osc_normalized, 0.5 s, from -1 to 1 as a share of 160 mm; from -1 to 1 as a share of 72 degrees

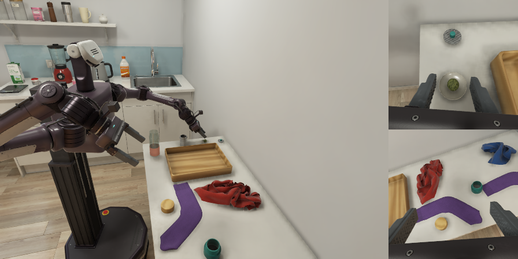R 350 -354 402, 74 7 -67, 1 -100 -9, 110. L 635 351 69, 66 5 -75, 8 -100 0, 51. Base. Camera 502 -934 794, 4 88 -47, 100 -2 5

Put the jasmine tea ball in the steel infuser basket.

[0.000, 0.000, 0.000, 0.000, 0.000, 0.000, -1.00, 0.035, -0.003, -0.113, 0.000, 0.000, 0.000, 0.41, 0.000, 0.000, 0.000]
